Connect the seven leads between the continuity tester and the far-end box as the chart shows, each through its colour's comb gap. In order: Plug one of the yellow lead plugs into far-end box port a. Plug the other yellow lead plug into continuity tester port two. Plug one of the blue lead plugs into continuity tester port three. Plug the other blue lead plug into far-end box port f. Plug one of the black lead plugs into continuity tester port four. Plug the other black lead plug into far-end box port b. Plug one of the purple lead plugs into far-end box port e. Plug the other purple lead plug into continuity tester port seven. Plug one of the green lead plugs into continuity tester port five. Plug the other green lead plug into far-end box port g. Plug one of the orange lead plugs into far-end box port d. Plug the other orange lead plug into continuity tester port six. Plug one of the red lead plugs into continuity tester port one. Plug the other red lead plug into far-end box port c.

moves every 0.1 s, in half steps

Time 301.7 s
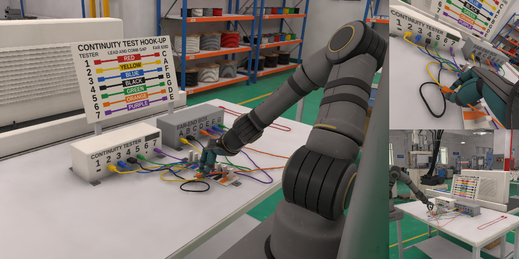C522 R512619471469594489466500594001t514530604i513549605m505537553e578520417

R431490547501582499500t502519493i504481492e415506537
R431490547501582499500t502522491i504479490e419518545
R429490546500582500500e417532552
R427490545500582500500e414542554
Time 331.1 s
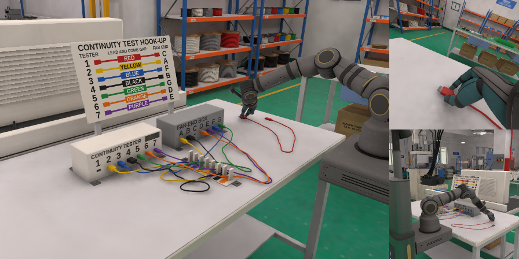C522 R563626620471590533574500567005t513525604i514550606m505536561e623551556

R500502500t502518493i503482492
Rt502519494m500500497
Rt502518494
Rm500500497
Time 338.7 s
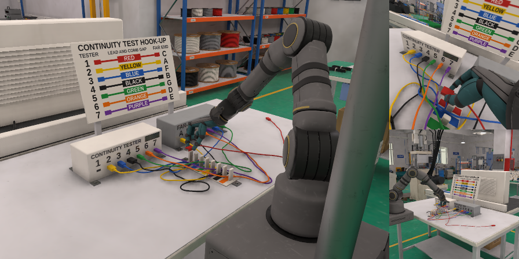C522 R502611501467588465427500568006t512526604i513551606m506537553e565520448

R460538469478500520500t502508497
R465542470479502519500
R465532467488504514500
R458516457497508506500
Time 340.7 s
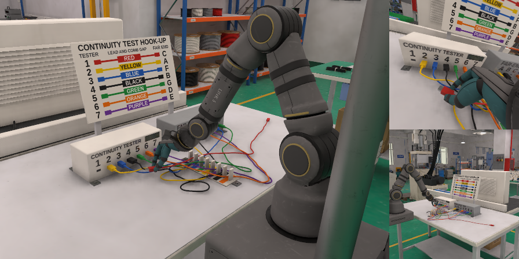C522 R477617476455587483465501594006t514526604i513551606m506537553e543513432

R475498479503520497500t501512497i502487496e415504399
R474496478503520497500t501514495i503485494e416514384
R467494476503524497500t501516495i503483494e414526367
R462490473504528499500t501518493i503481492e420536353
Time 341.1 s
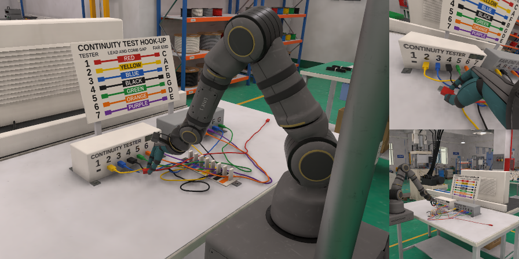C522 R473617472454588488476501597005t513527604i514551606m506537553e530514416

R458488468507532499500e433546355
R455490465507534499500t502518494e449550368
R448492458506540497500
R430494445506552495500
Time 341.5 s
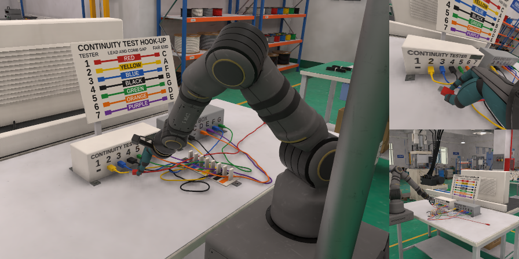C522 R465616467454589499495498600005t513527604i513550605m506537553e521521395

R414494430505566493500
R403494418506576492500
R405494417506576492500
R415496428505568493500
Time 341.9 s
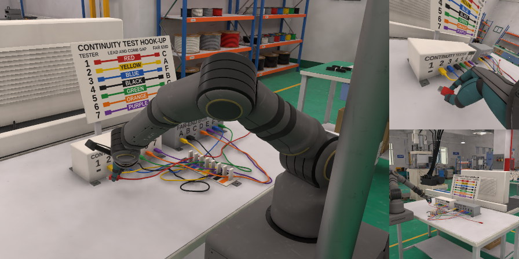C522 R453615457460590516528496596005t513527604i513550605m506537553e516531382

R434500452503560494500
R462506491502552496500
R485512525500546497500
R500518554499542499500t503517494i502484494e461530570
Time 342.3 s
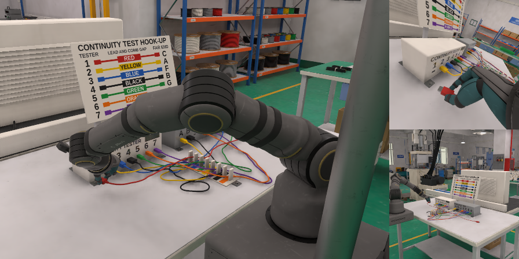C522 R445616454470591529558493581005t512527604i513550605m506537553e509539387

R507518564499536499500t503511496i502489496e467524576
R510516561500530500500t502508498i501492498e474520570
R509510546500522500500
R506506527
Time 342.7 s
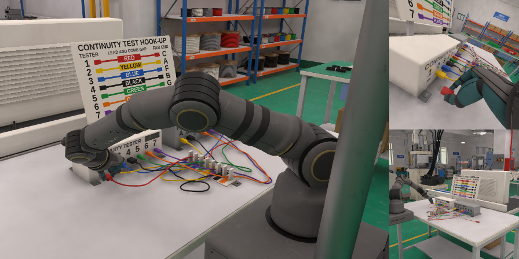C522 R446619463475591534570493571006t513526604i513551606m506537553e505542398

hold
hold
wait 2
R494500511498498504500
R485500519498498507500e499498525
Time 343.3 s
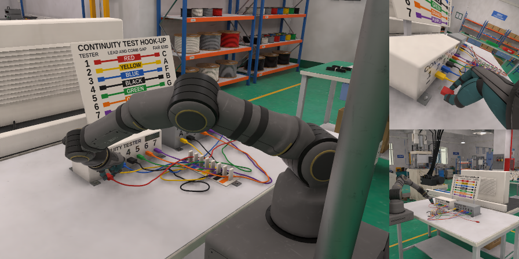C522 R446619464476591534571493570006t513526604i513551606m506537553e504543399

R479500527497496511500e499496534
R479500527497496511500e500496535
R485500519
hold
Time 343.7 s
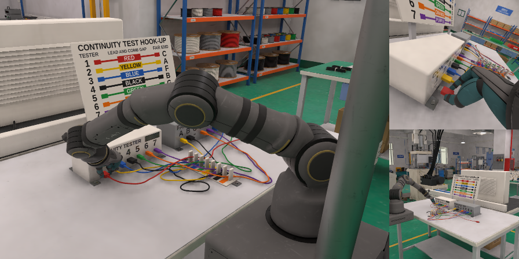C522 R443619467471590532570497571006t513526604i513551606m506537553e504543404

R497498506
hold
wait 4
R503500500
hold
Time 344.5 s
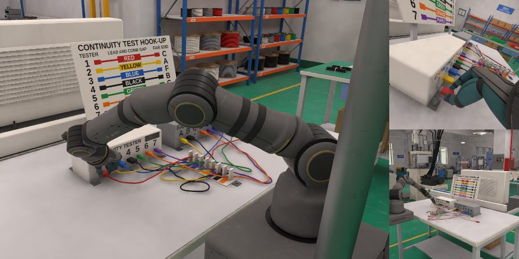C522 R442619468470590532570499572006t513526604i513551606m506537553e504543405

hold
hold
R501498501504496502500
R503498500510490505500
R503498500514488506500e506486483
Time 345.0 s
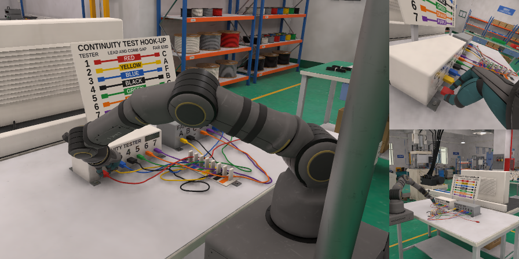C522 R442619468468589533568497573006t513526604i513551606m506537553e504542404

R503500500514488506500
hold
hold
R501498501501498501500
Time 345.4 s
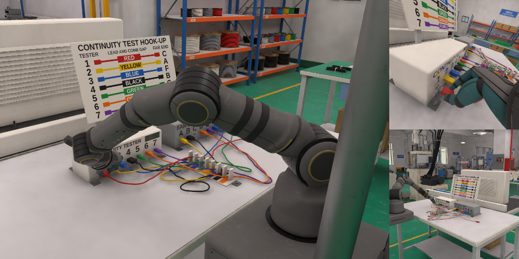C522 R442619468464586536565495576006t513526604i513551606m506537553e505541402

hold
hold
hold
hold
R500500500497504494500e496504520
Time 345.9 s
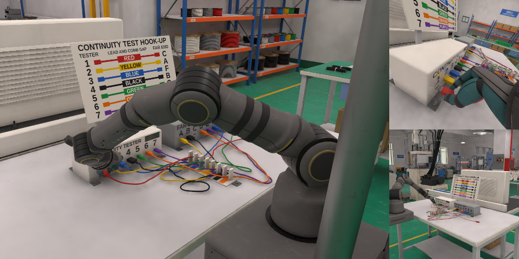C522 R442619468464586536565495576006t513526604i513551606m506537553e505540401

R499500501495508488500
R497498503492512485500e491516541
R497498503492512485500
hold
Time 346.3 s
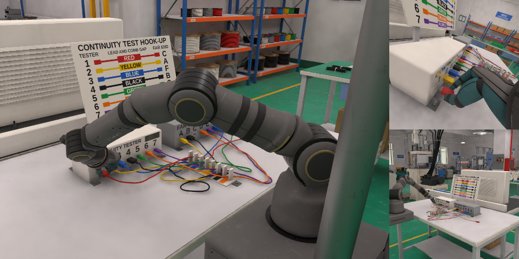C522 R442619468471589535568493573006t513526604i513551606m506537553e504542406

hold
R501498501499502499500
hold
hold
hold
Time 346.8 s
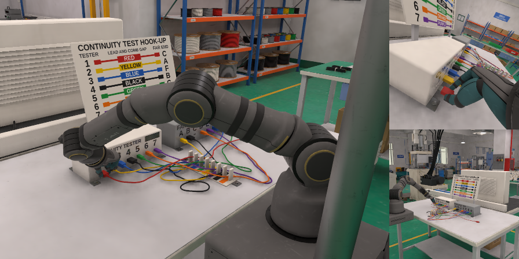C522 R442619468474590535569492572006t513526604i513551606m506537553e503544407

R500500500503498500500e501498504
R499500501506498500500e501500504
R497500503506498500500e500502508
R495498507504498502500e500502508
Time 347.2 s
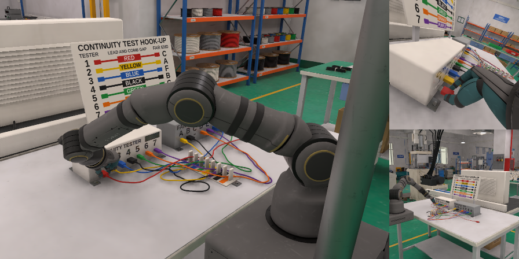C522 R442619468474589536569491572006t513526604i513551606m506537553e503544408

R494498508e498504510
R494498508
hold
R498500504
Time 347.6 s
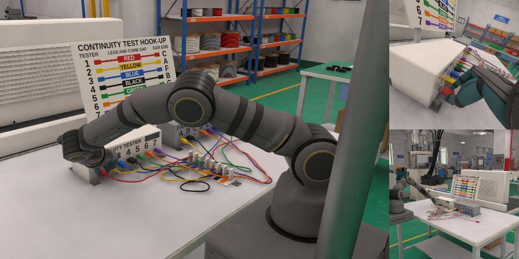C522 R441619469473589537568491573006t513526604i513551606m506537553e503544409

Rt501509497i502490496
Rt501511497i502488496
Rt501512496i502486495
Rt502514495i503485494
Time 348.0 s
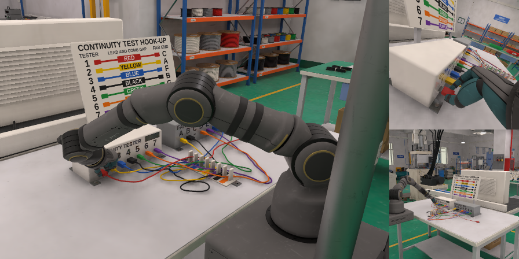C522 R441619469473589537568491573005t512527604i513551606m506537553e503544409

R498500504t503522491i504477490
R496500504500502500500t504526489i505474487
R491502505i504473487
R488502505500504500500
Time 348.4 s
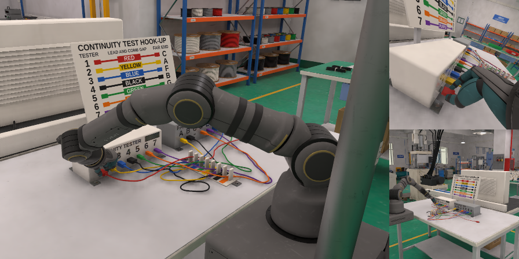C522 R440619469474589537569490572004t511528604i514551606m506537553e503545410

R487502507
R485502508500504500500
R483502508t507524489i505471486
R481502509
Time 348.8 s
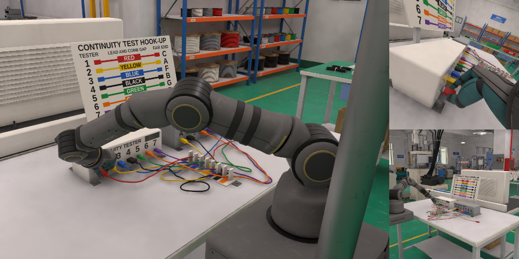C522 R440619469475589538570490570003t510529603i513552606m506537553e502548411

R480502510
R481504512e496518517
R481502515e498516521
R482502516t506522491i506469485
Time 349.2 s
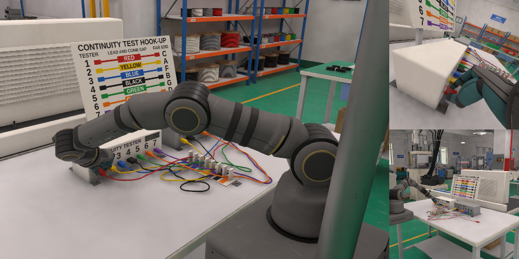C522 R438619471475589538571490570002t511530603i513553606m506537553e501550413

R488502514
hold
hold
hold
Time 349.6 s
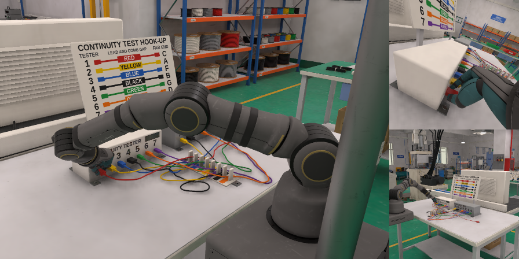C522 R437619471475589538571490570003t508530603i513553606m506537553e501551414

hold
R500502503t504512496i503484494
R509502498501496501500t501500500i500499500
R516500494501494501500t500499500i500501500
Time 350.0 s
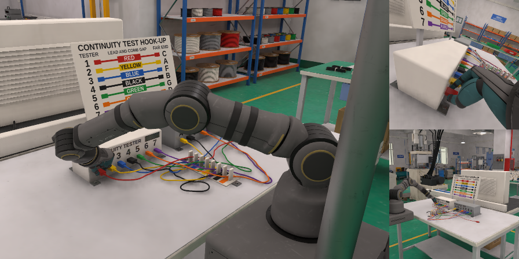C522 R438619471474589538570490571005t508529603i512554607m506537553e502550414

R522498491500494500500t500499500i500501500
R522494491t500499500i500502500
R516488494t500499500i500503500
R513480496500498500500t501495500i500504499m500500502
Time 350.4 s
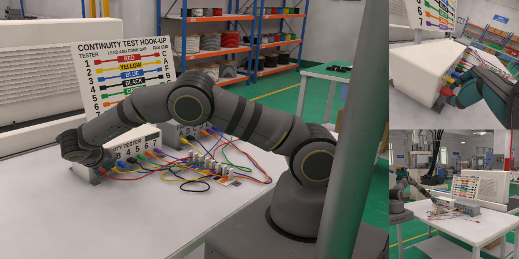C522 R440618469473589537569490572010t509525604i513557606m506537553e503545412

R512472495t503495500i500502499m500499506
R519452491500500500500t504495500i500500499m500498506
R527436488500504500500t503499501m500499506
R545428496499514501500i500499500
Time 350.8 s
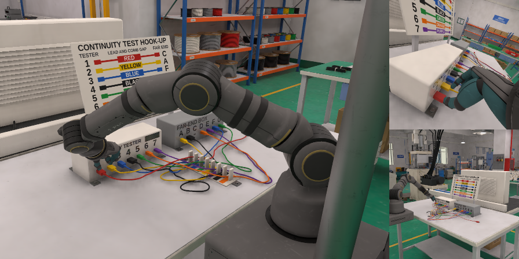C522 R443611468473589537569490572013t512521604i513558605m506536560e506539411

R566430510499528501500m500501503
R591450534497546503500i500499500e527460508
R608470556496560501500
R621490573494572503500
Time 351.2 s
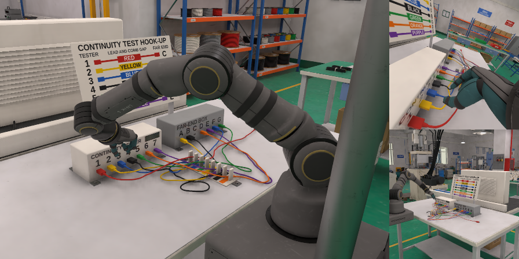C522 R457603473481589541584492554013t513522605i513557605m506536562e511531412

R629498582496578504500
R633502587498580504500e518498570
R636502587498582504500e523500582
R635502588498582504500e530502592
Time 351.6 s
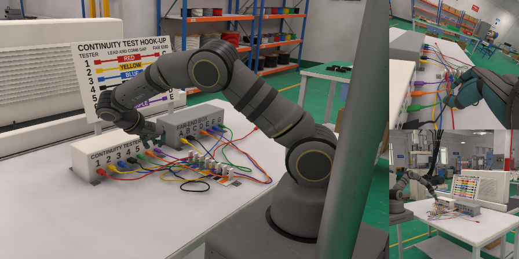C522 R478604486498589545599495514013t513522605i513557605m506537562e513530421

R635502588498582504500e534508596
R631502586498580504500e540514597
R627502582500576506500e544516593
R613500573500568506500e543518583
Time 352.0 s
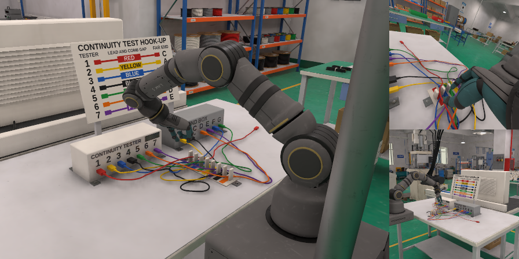C522 R499604499514590542596498472013t513522605i513557605m506537562e519532436

R596500561501556504500e542518573
R573500547501542501500
R549500533501530501500
R529500520
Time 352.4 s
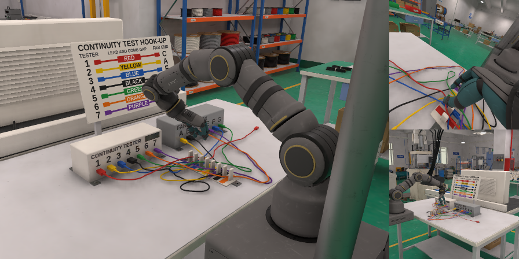C522 R510604506521590538587500451013t513522605i513557605m506537562e525535445

hold
hold
hold
hold
B500498500
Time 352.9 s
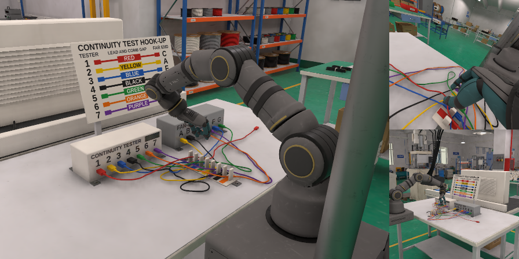C522 R511604507523590537586500448013t513522605i513557605m506537562e525535447

B501491500
B502480500
B503468499
B504458499
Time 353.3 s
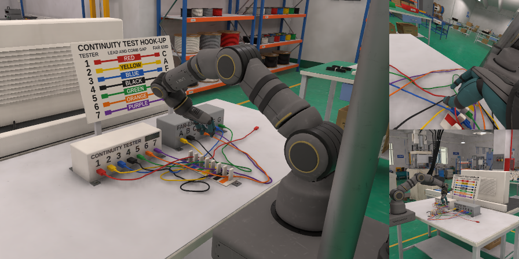C522 R517604514523590538586500448013t513522605i513557605m506537562e530535452

B505449499
B505442499
B506435499
B506430499
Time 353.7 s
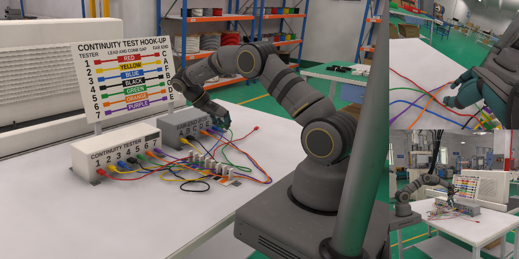C522 R531604533523590538585500448013t513522605i513557605m506537562e543535470

B507427499
B507426499
B507426499
B506428499
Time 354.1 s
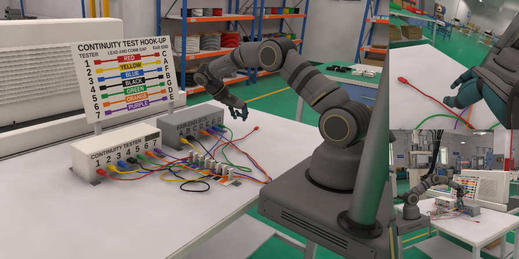C522 R547604554523590537585500448013t513522605i513557605m506537562e561535493

B506433499
B506439499
B505446499
B504455499
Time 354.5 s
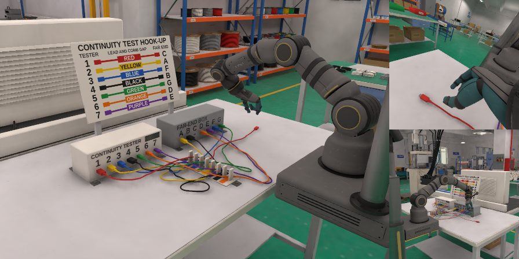C522 R565604576523590537585500448013t513522605i513557605m506537562e577535513

B503465499
B502476500
B501487500
hold
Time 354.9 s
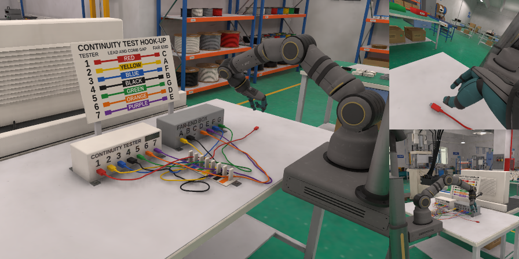C522 R570604583523590537585500447013t513522605i513557605m506537562e583535522

hold
hold
hold
R501502501t500501500
R501516504
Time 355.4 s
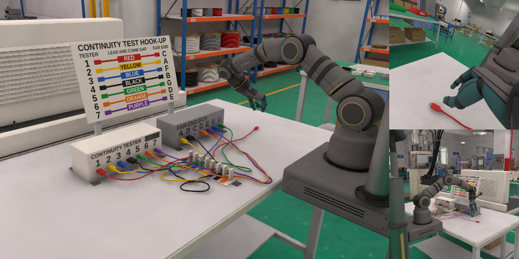C522 R570604582523590537585500447012t513522605i513557605m506537562e583535522

R501534507
R502558514e499534525
R501576518e496548531
R502586520e497556535
